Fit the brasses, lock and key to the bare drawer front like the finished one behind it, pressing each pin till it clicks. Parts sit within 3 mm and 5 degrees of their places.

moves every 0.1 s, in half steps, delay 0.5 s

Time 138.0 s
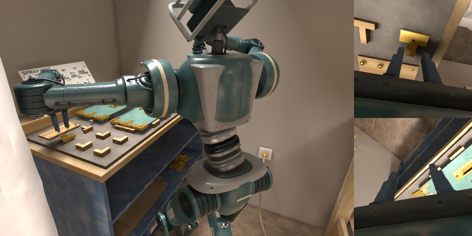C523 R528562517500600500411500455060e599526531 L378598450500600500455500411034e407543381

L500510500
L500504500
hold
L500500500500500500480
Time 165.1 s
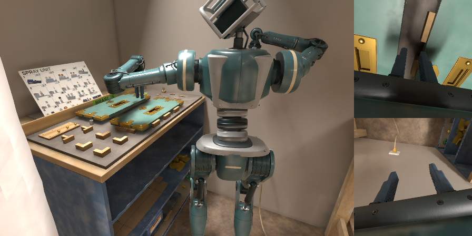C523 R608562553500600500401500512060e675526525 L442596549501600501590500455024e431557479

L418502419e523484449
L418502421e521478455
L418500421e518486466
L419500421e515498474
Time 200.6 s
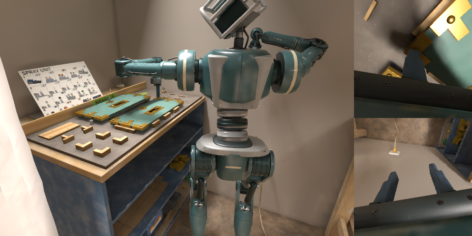C523 R608562552500600500401500512060e675526525 L469602579500600501506501400000e434546512

L489478488498496501500
L474460473500490500500
L454464447500482500500
L434482426500476500531
L424494416500472500500
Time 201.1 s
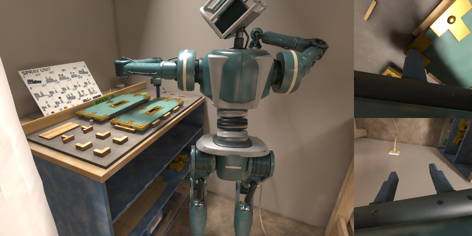C523 R608563552500600500401500512060e675526525 L469602579500600501505501400000e434546512

Re502500499 L425498413497470499500e493500393
L425500415497468499500e499504396
L424500416500468500500e507504399
L423500414500466500500e516500401
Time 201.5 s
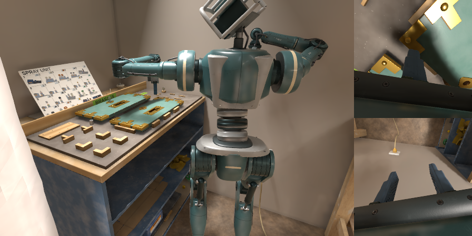C523 R608562553500600500401500512060e675526525 L464596573500600501513501401000e431545505

L424500416498466501500e519500408
L424500416498464501500e523500415
L424500416498464501500e527502422
L424500416500466500500e530500428
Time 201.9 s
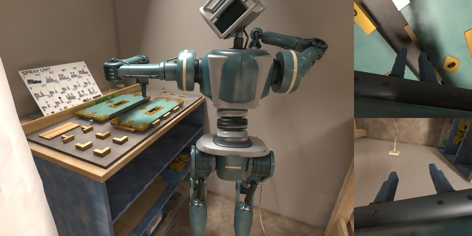C523 R608562553500600500401500512060e675526525 L448596555500600500534500406028e430545482

L424500416500466500500e530500437
L423500414498466501500e528498447
L425502415498468501500e526500455
L425500415498470501500e525500462
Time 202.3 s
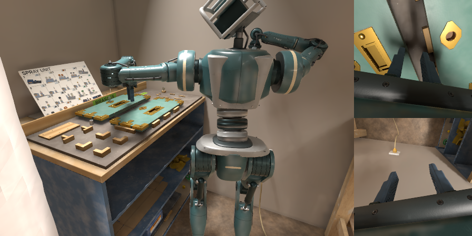C523 R608562553500600500401500512060e675526525 L429596534500600500560500420031e435545458

L424500416498470501500e520500469
L424500416498472501500e516498478
L428502420498476501500e510498485
L448512441501484502500
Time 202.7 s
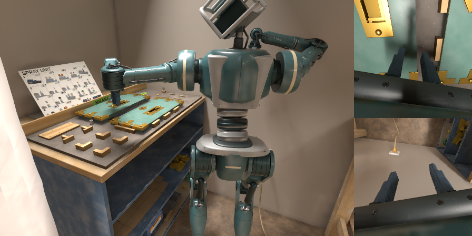C523 R608562552500600500401500512060e675526525 L415596519500600500576500435031e440545448

L471520468501492502500
L489516488
hold
hold
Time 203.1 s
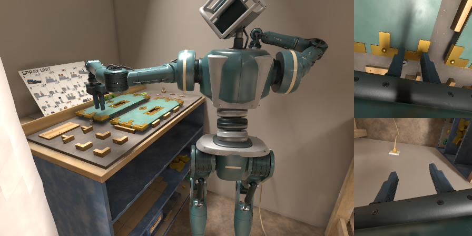C523 R608562553500600500401500512060e675526525 L399596501501600500588499453031e444545441

hold
L500520500
L500536500
L500540500
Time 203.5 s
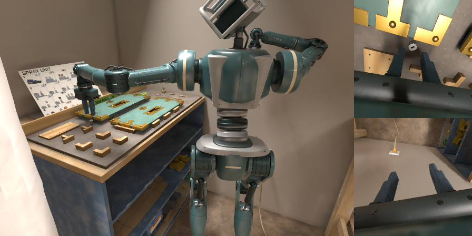C523 R608562552500600500401500512060e675526525 L391599492500600500592500460031e445546440

L500532500
L500524500
L500516500
L500510500
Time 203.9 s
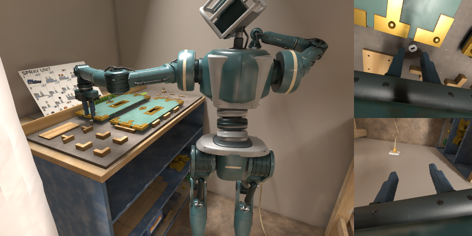C523 R608562553500600500401500512060e675526525 L391601492500600500592500460031e445546440

hold
hold
L500500500500500500469
hold
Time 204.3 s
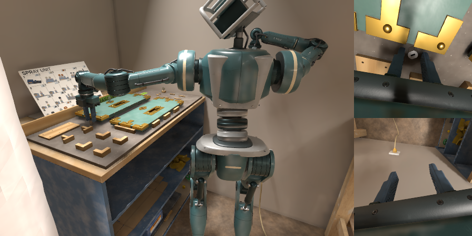C523 R608562553500600500401500512060e675526525 L391608492500600500592500460031e445548440

hold
hold
hold
hold
hold
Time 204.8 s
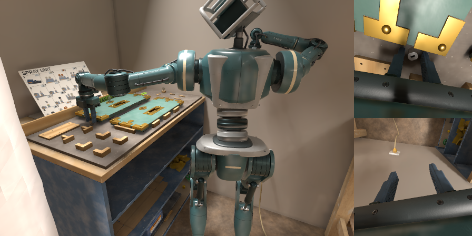C523 R608562553500600500401500512060e675526525 L391608492500600500592500460030e445548440

hold
L500482500e500502500
L500464500
L500448500
L506440503
L531446520500508500500
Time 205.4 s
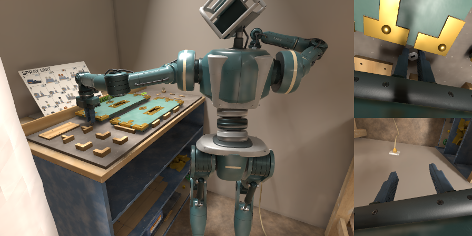C523 R608562553500600500401500512060e675526525 L391608492500600500592500460018e445548440

L561462538500516500500e505494493
L582480552499522498500e507502492
L589492557499528498500e503502496
L594500557501532497500e498504501
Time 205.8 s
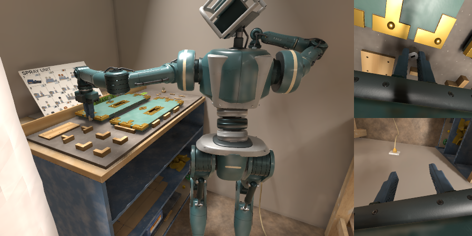C523 R608562553500600500401500512060e675526525 L391600492500600500592500460018e445547440

L594500559502532499500e495502507
L594500559502532499500e488502516
L593500559500532500500e483500523
L592500558501532497500e477502533
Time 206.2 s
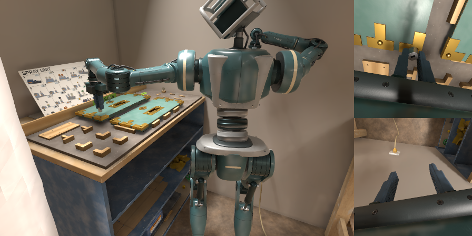C523 R608562552500600500401500512060e675526525 L405593500500600499586500449018e446544438

L592500558501532497500e473502544
L594502557502530499500e470502550
L590506554500526500500
L566518540499520498500
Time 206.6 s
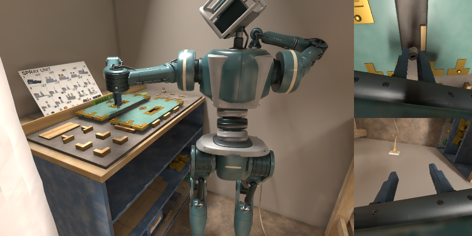C523 R608562552500600500401500512060e675526525 L425593512499600500571500430018e445544440

L540530524499512498500
L517524511
hold
hold
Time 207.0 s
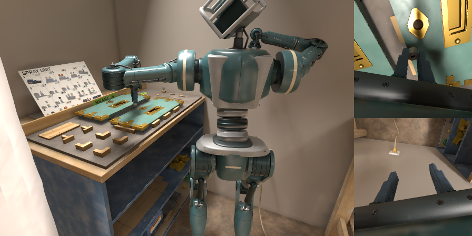C523 R608562552500600500401500512060e675526525 L444593525499600500554500416018e440545448

hold
hold
hold
L497500499
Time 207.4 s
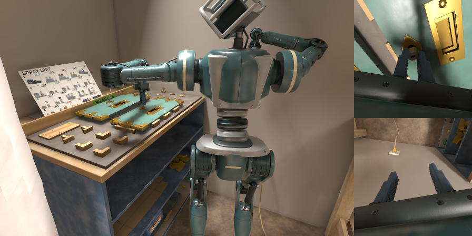C523 R608562553500600500401500512060e675526525 L452598529500600499547499412018e436544456

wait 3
L498506501
L496510502
L498510501
L500508500
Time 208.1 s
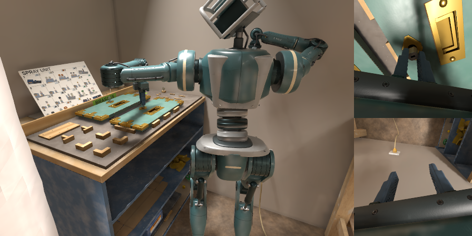C523 R608562553500600500401500512060e675526525 L452598529500600500547500412018e436544456

L500510500
L500512500
L500510500
L500506500
hold
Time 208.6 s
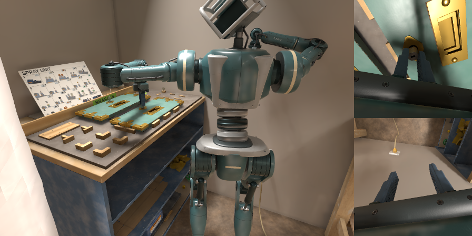C523 R608562553500600500401500512060e675526525 L451600529500600499547499412018e436544456

hold
hold
L500504500
L500506500
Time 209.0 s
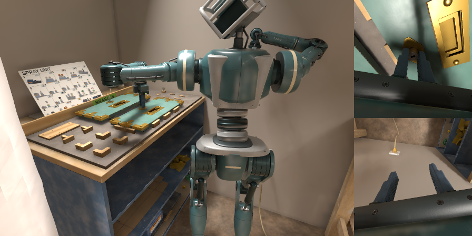C523 R608562553500600500401500512060e675526525 L451602529500600499547499412018e436543456

L500508500
L500508500500498500510
L500504500500498500508
hold
hold
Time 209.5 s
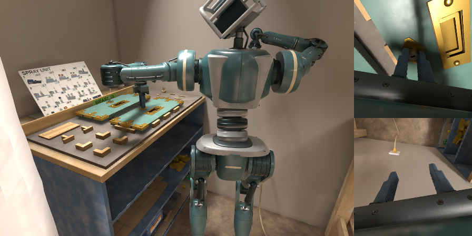C523 R608562553500600500401500512060e675526525 L451603529500600500547500412018e436543456

hold
hold
L500478504500502500500e499508503
L503456514501506502500e496508514
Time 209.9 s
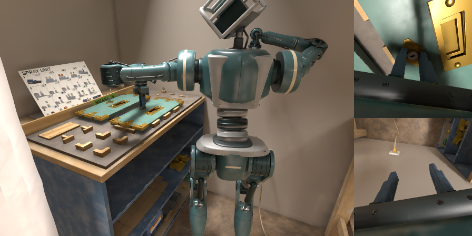C523 R608562552500600500401500512060e675526525 L451604529500600499548500412026e436543456

L512454548499512503500e480504560
L519464583497518504489e469502607
L522482606497524506500
L524494609498526508500
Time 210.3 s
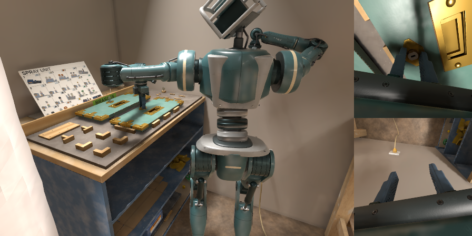C523 R608562552500600500401500512060e675526525 L451602530500600500548500412026e436544456

L524500609499528507500
L524500609499530507500
L524500609499530507500
L524500609499530507500
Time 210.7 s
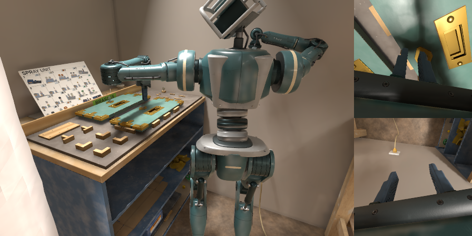C523 R608562553500600500401500512060e675526525 L455594545497600498536500407015e430544475

L522500610500532509500
L522500610500532509500e537500600
L523500612502532508500e544498596
L522500613503532510500e551498591
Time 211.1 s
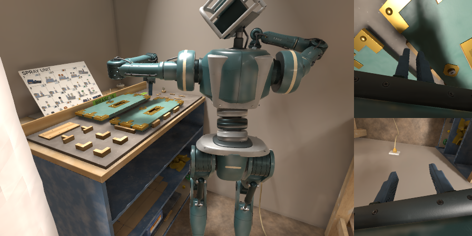C523 R608562552500600500401500512060e675526525 L459594565492600498518500402015e430544496

L521500611503532510500e557498585
L522498610504530507500
L523498612504528507500
L522498613504528507500
